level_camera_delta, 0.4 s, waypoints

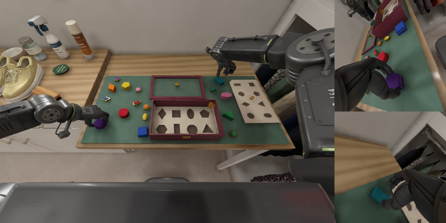R 298 469 539, 0 100 0, 89 0 46, 37, tips 12 15 105, 20 64 105, 5 64 105, -9 34 56, -18 33 50. L -302 500 259, -17 98 6, -84 -12 -53, 38, tips 13 -13 104, 20 -64 105, 5 -64 105, -9 -34 52, -18 -33 48. Base. Head 0 57. Camera 538, 0 84 54, 100 0 0

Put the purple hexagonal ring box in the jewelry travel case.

R500500500500500500499t501499500i500499500m500500500r500500500l500500499 L500450490500499501485t501488498i499507499m500506498r500500497l500500498 B500500500
